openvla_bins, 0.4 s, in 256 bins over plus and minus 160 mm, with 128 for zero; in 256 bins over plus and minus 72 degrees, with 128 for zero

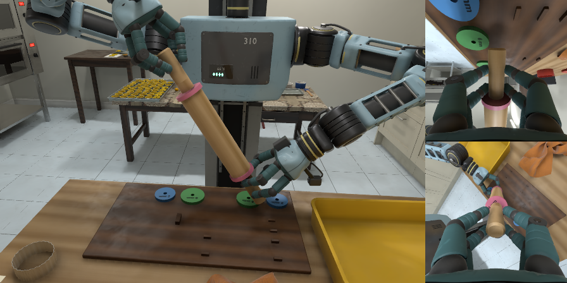R -80 -148 536, 53 78 33, -67 63 -39, 21, tips 19 -18 131, 19 19 131, -19 18 131, -19 -18 131. L 87 93 637, -76 56 34, -8 44 -90, 20, tips 19 19 130, 19 -18 131, -19 -18 131, -19 18 130. Base. Camera 457, 1 -90 -44

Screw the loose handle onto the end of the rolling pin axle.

128 128 128 83 63 100 47 128 128 128 128 128 128 128 128 128 128 128 128 128 128 128 128 128 128 12 128 128 128 128 128 128 128 128 128 128 128 128 128 128 128
